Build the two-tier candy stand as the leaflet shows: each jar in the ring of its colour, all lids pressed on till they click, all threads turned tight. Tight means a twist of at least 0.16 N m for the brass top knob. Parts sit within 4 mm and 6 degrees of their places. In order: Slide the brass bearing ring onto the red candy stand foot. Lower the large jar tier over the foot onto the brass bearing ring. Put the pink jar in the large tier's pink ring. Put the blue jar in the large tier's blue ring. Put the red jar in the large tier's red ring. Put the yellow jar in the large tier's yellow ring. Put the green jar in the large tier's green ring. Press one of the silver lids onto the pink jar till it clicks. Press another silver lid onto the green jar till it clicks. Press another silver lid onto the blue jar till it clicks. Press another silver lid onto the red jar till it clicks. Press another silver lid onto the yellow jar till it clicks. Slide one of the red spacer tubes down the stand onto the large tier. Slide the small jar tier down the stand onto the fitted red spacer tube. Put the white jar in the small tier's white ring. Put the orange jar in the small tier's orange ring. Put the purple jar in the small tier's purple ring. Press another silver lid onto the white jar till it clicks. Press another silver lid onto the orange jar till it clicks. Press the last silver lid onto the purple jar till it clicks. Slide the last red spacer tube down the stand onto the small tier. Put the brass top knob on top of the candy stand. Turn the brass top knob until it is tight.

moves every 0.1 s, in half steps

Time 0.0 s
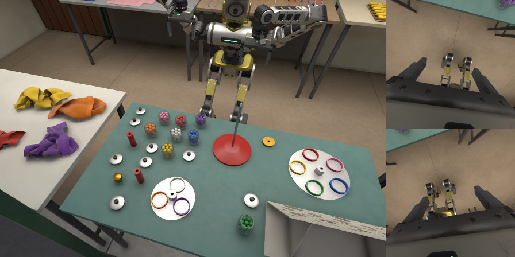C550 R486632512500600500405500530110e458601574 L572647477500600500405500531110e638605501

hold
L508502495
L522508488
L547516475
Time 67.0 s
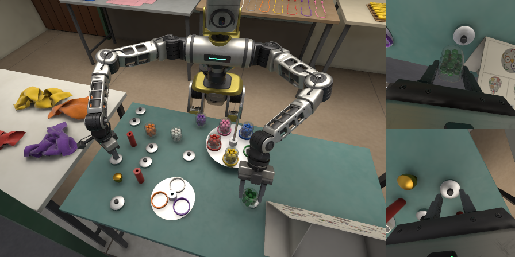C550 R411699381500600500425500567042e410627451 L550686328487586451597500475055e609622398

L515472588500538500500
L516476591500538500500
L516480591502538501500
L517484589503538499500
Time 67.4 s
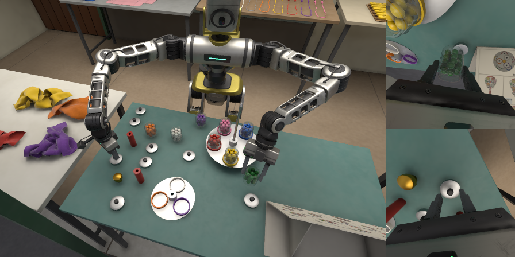C550 R411700381500600500425500567042e410627451 L554681347474586457586500450055e626619407

L516490591501538498500e562500549
L518492592500538500500e558500554
L518496594502538501500
L518500592500538500500
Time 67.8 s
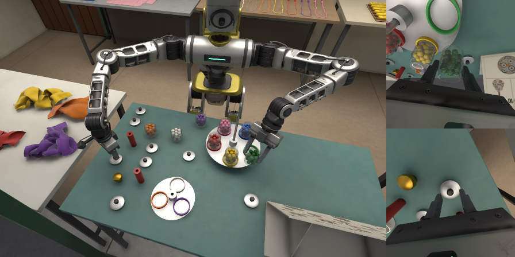C550 R411700381500600500425500567042e410627451 L557680367464586465569500428055e639620418

L517504585500536500500
L516508576500532500500
L510510556503524499500
L506512535503516499500
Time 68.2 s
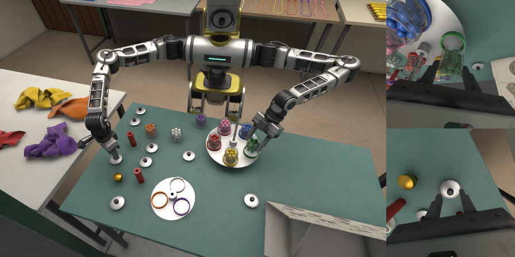C550 R411699381500600500425500567042e410627451 L560681381457587474553500415055e647624428

L502508515500508500500
hold
hold
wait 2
L502500501
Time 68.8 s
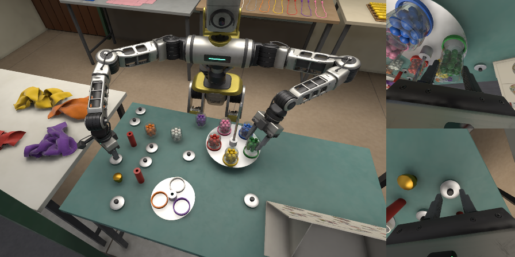C550 R411699381500600500425500567042e410627451 L561682382457586474551500414055e648625429

hold
hold
hold
R500514500 L500508500
R500528500 L500518500
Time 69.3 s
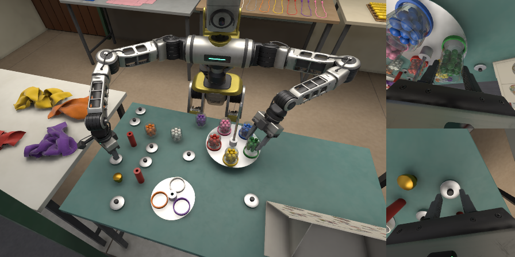C550 R411700381500600500425500567042e410627451 L561683382457586474551500414055e648625429

R498532499500498500500 L501524498
R498524499500498500467 L501522498
R500514500 L500518500
L500516500e496496495
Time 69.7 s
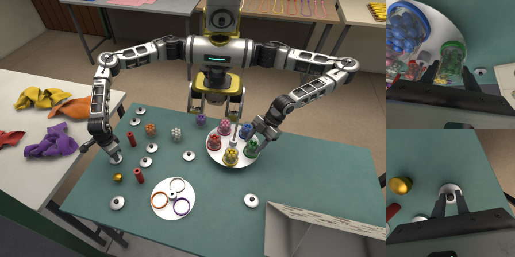C550 R411706381500600500425500566016e410630450 L561688382457587474551500414055e647627429

hold
hold
hold
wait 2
L500502500500500500513
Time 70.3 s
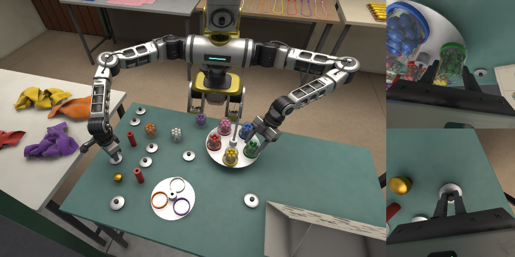C550 R411706381500600500425500566016e410629450 L561689382457586474551500414055e647626428

hold
hold
hold
R503492502 L500490500
R508476503 L500470500
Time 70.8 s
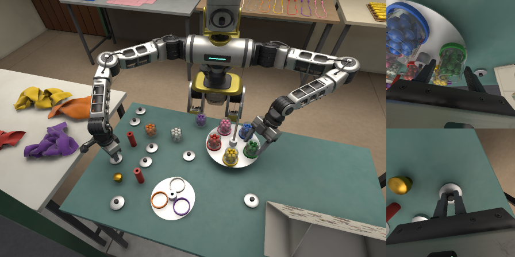C550 R412705381500600500425500566016e410629450 L561689382457587474551500414068e647626428

R529458507 L500450500501502498500
R560448514 L499436497501504498500
R583444522 L498442480503510495500
R593446526 L495460452508520488500
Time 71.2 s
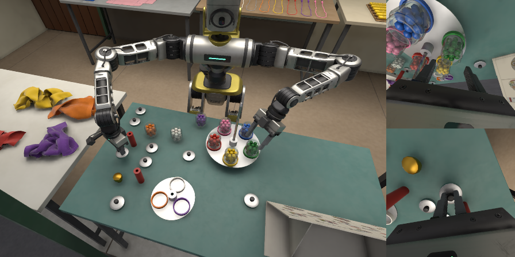C550 R423695384500600500425500566016e409624453 L561677380458588477548500412068e647623428

R597450526e503468502 L492482426509528482500
R599454527 L490498415508530479500
R600454528 L491512414507532478473
R600454528 L493524415505532477500e418488431
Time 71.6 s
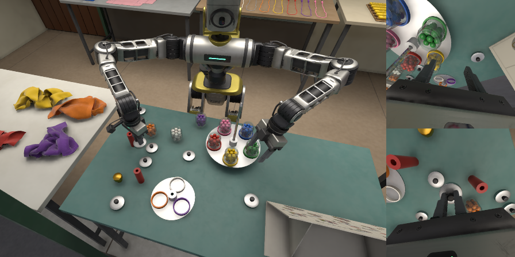C550 R444684390500600500425500566016e410618452 L559675363467594491527501404068e633618413

R602458527 L493536417505532477500
R602462527 L495544419502532478500
R603466528e533470464 L496554424501532477500
R605470529e540466459 L497560427499530476500
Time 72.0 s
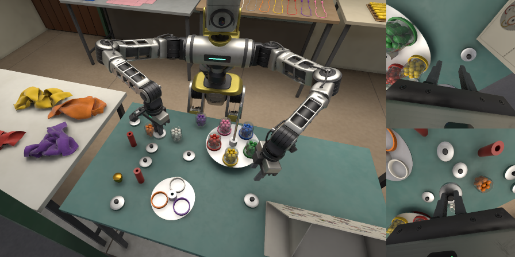C550 R466676395500600500425500566016e415613446 L557684346482598501504501400041e613620400

R607474530e547468456 L498562432498530477500
R607480530 L501560439497528479500
R608486528 L501550453495522482500
R609490529 L502538471496514488500
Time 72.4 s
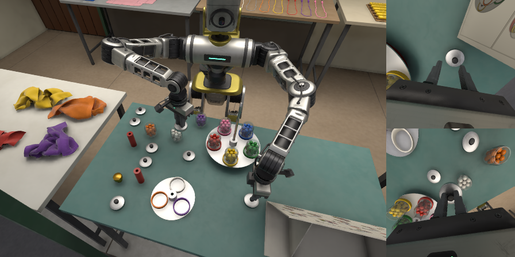C550 R489672401500600500425500566016e427607436 L556696334497600502484501401041e594628394

R608494531 L505524484497508493500
R608498531e583478456 L503512495498504496500
R609500529
R609500529
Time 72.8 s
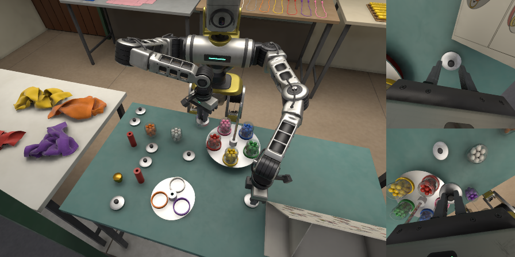C550 R513671408499600500425500566016e444602426 L556700332501600501480501402041e591630394

R603502528
R593506526
R574508521
R550510515
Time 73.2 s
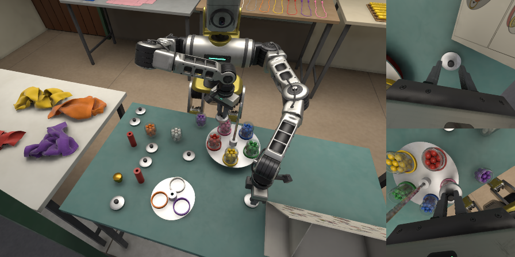C550 R533672413500600500425500566016e463602420 L556699332501600500480500402041e591630394

R526510507
hold
hold
hold
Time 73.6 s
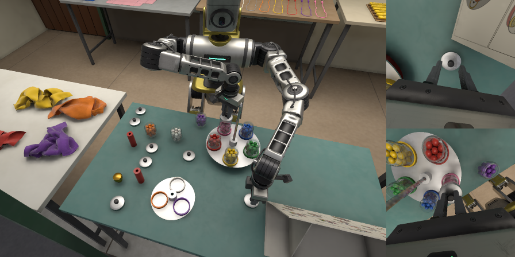C550 R536673414500600500425500566016e466603419 L556699332501600500480500402041e591630394

R500500500
hold
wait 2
R500512500 L501514498
R500524500e507504497 L501528498499500502500
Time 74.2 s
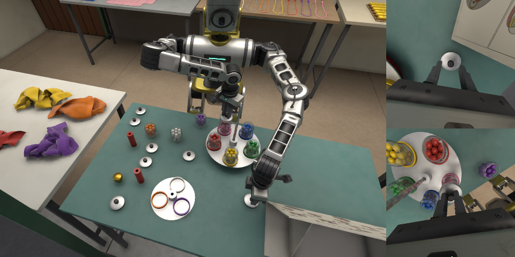C550 R536674414500600500425500566016e466603419 L556700332501600500480500402041e591631394

R500528500 L498532499
R500526500 L498526499500500500468
R499524502 L500514500500500500500
R500522500
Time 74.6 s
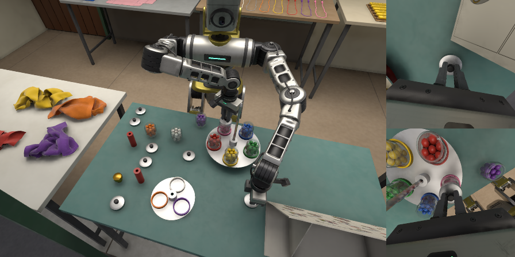C550 R536679414500600500425500566016e467605418 L556705332500600500480500402016e590633394

R498526499 L500504500
R498530499
hold
R499524497
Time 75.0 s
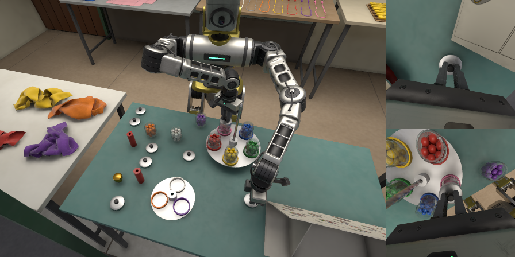C550 R536680414501600499425502566016e467605418 L556705332500600500480500402016e590633394

R499512497
R497500498
R498498499
R498500499
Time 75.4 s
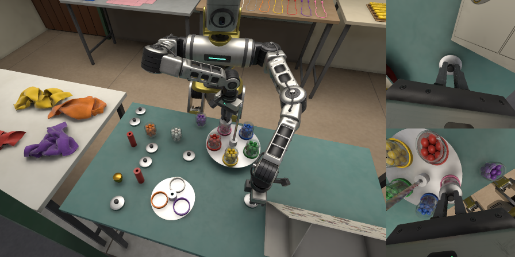C550 R536680414500600500425500566016e467605418 L556705332500600500480500402016e590633394

hold
hold
R500502500500500500513
hold
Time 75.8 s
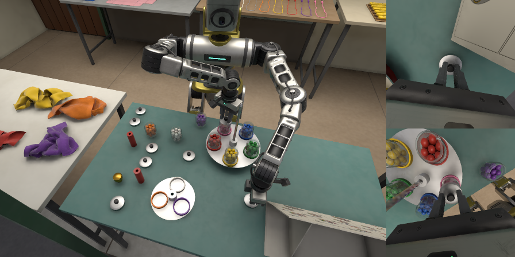C550 R536680414500600500425500566029e467605418 L556705332500600500480500402016e590633394

hold
hold
R500492500 L500496500
R500476500 L501480503
R486462496 L503456514
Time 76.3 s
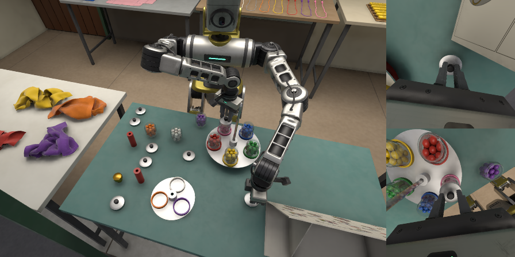C550 R536677414500600500425500566029e466604418 L556703333500600500480500402016e591632394

R463460488503502499500 L503436533
R436468481504504498500 L505426548
R413480476505504496500 L506422558
R401490473506504494500e402508530 L508422566
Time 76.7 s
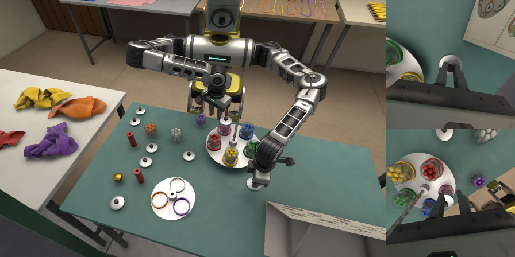C550 R521670410503600503426500568029e452603422 L558687343500600499480499402016e603621396

R397498472506504494500e405512537 L507426571
R400498472505504496512 L509432575
R400500472507506497500 L510442582
R398500471505506496500 L510456589e552464538
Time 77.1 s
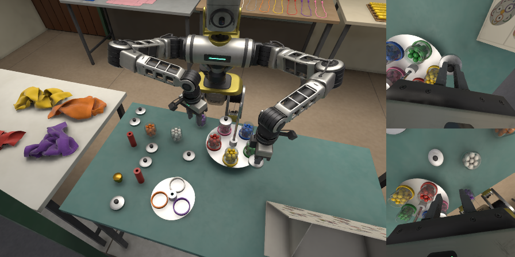C550 R499670404507600507429500571041e433607431 L560673360500600499480499402016e615612403

R396502474505504496500 L511472595
R395504483505504496500 L511488595
R397508494505504496500 L510500582
R399514507505504496500e443518563 L507508564
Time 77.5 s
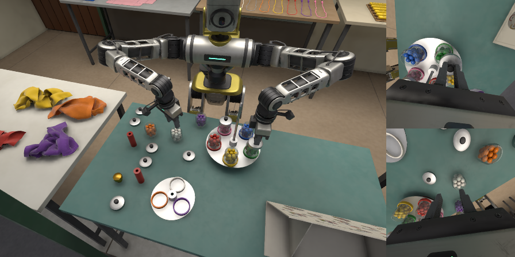C550 R476671401511599510431500573041e418613442 L562671378500600499480499402016e625608410

R401518522505504496500 L505512541
R408522541505506496500 L503512521
R416528558505506496500 L500506507
R425532569505504496500 L499502502
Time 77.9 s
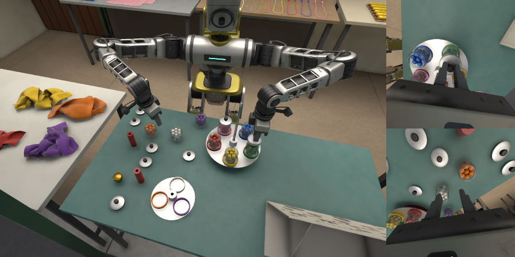C550 R457677411515598513434500575041e407618459 L562673382500600500480500402016e628609412

R436532578505504496500
R443534582506504494500
R447534587506504494500
R449536588505504496500
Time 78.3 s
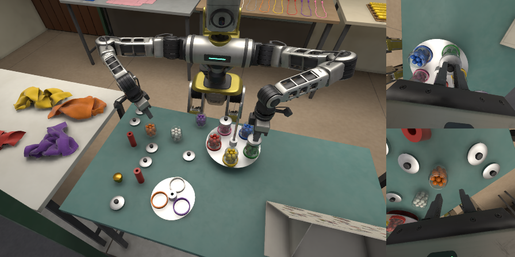C550 R445684430520597516436500577041e400627482 L562673383500600500480500402016e628609412

R448534585505504496500
R448536585506504494500
R448536585506504494500
R452536583505504496500e527536595
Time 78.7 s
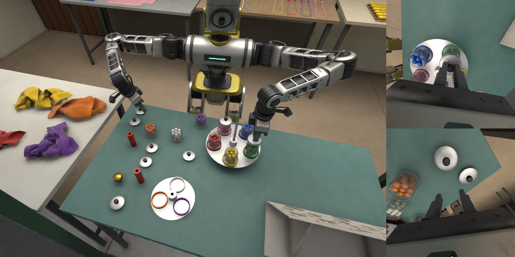C550 R434692448525595519439500579041e402635505 L562673383500600500480500402016e628609412

R458536573505504496500
R468532553505504496500
R479526534
R489518517
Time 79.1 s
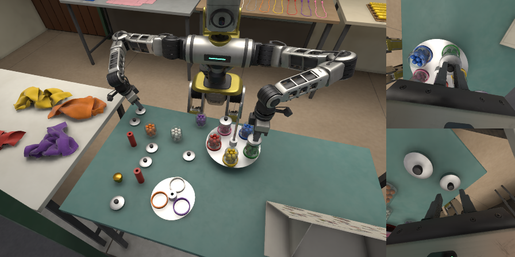C550 R428698459527594520441500580041e407639519 L562673382500600500480500402016e628609412

R496508507
hold
hold
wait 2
R501514498 L500512500
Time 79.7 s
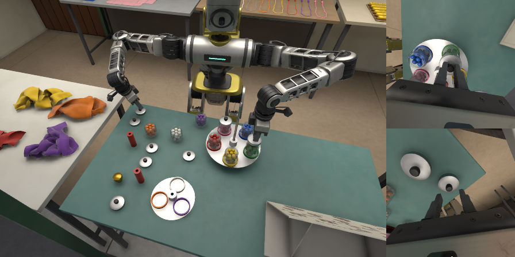C550 R428699459527594520441500580041e408639519 L562673382500600500480500402016e628609412

R501528498 L500524500
R498530499501500498500 L500528500
R498524499499500497468 L502526501
R500514500 L502526501
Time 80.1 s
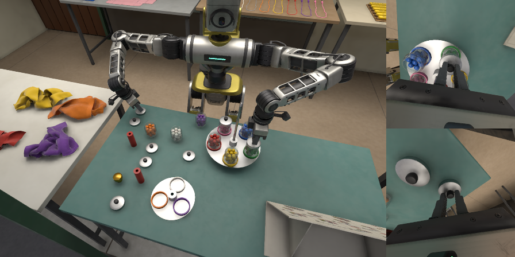C550 R428704459528594520440500580017e407638518 L562679382500600500480500402016e628611411

L500524500
L500526500
L501530503
L500526504
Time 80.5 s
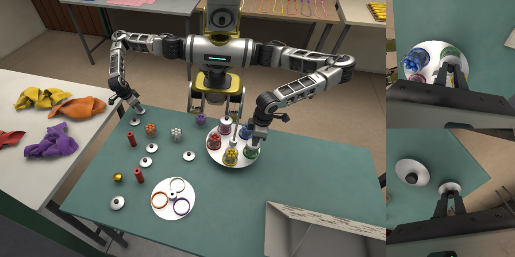C550 R428704459528594520440501580016e407638518 L563680382500600499480499402016e628612411

L500522504
L500510504
L500498504
L501496503
hold
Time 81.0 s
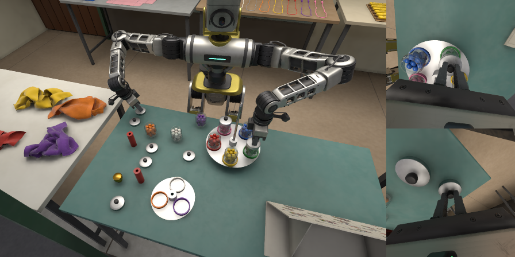C550 R428704459528594520440500580016e407638518 L562680382500600499480499402016e628612411

L500500500
hold
L500500500503500499513
hold
L500500500500500500500
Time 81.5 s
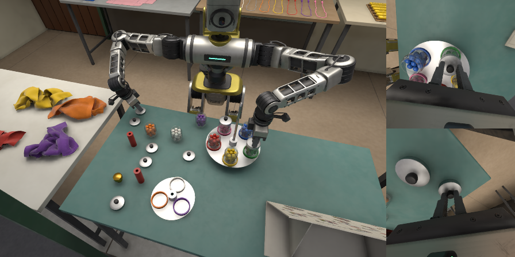C550 R428704459528594520440500580016e407638518 L563680382500600501480501402029e628612411

hold
R500500500 L500496500
R500486500502504501500 L500482500e500486504
R503462499500506500500e506512509 L501468498
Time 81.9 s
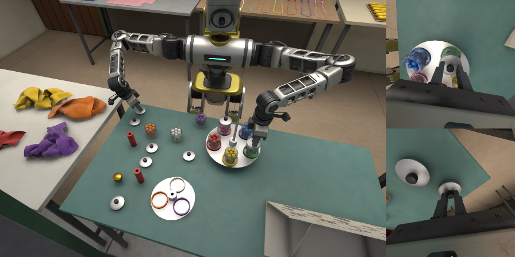C550 R428703459528594520441500581016e407638518 L563678382500600500480500402029e628611411

R504430498500512500500 L519466486
R506408494500518500500 L539474468
R518398490500522500500 L563492450
R530398483500524500500 L576510440
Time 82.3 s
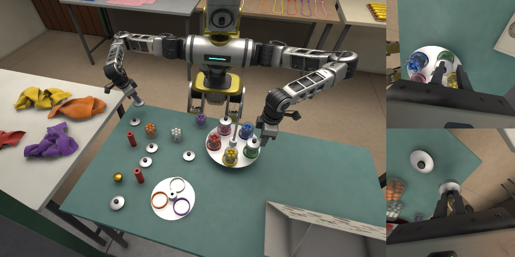C550 R430685457530594516452501587016e408640520 L570673376500600500480500402029e631611414

R549408472503524499500 L583522437
R566422459501524498500 L581524436
R583444451501524498500 L575524441e510510506
R593464448500524500500 L564520451
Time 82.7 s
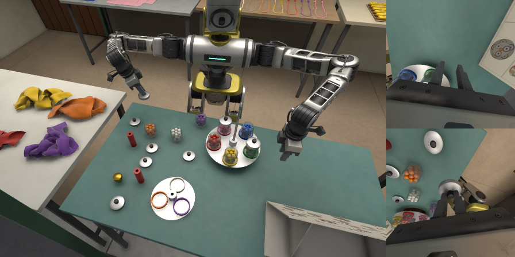C550 R443669449532594511468500595016e404636510 L587678363500600501480501402029e635615416

R596482445500524500500 L545514462
R598492444499524497500 L529510476
R599498442499524497500 L513504487
R599500442498524499500
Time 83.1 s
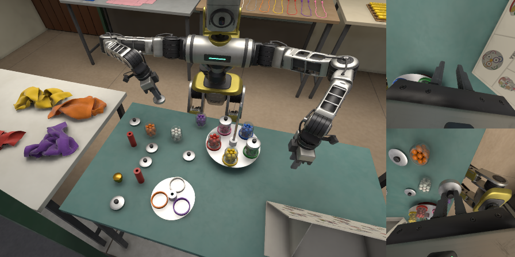C550 R463666438534594506485499599016e400628489 L594680357500600500480500402029e635617416

R601502446498524499500
R603502450498524499500e524460385
R604502452498524499500e535458385
R604500455498524499500e550460385
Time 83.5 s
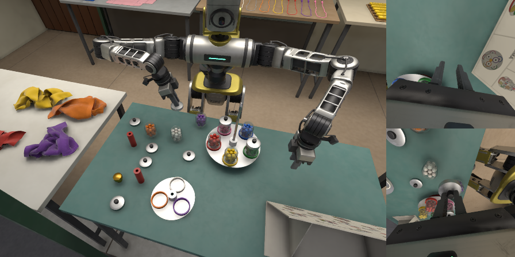C550 R485666427534594500502500600016e405619464 L594680357500600500480500402029e635617416

R607500459499524497500e558464390
R607500462499524497500e571462396
R607500466498524499500e583460403
R609500470498524499500e592462411
